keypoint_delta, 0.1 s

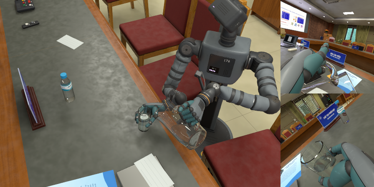R -3 1015 801, -51 34 -79, -84 0 54, 35, tips 15 15 124, 26 64 125, 11 66 126, -10 43 56, -22 42 51. L 129 855 695, -86 46 -21, 2 45 89, 0, tips 56 -99 78, 22 -39 59, 5 -42 53, -12 -43 55, -29 -45 60. Camera 1101, -1 72 70, 100 1 0

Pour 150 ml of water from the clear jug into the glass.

R467497526488499508513499492t504543486i494477491m494477490r500499501l500500500 L508507493490484516490486515t500500500i501498500m500497500r500498498l500500499
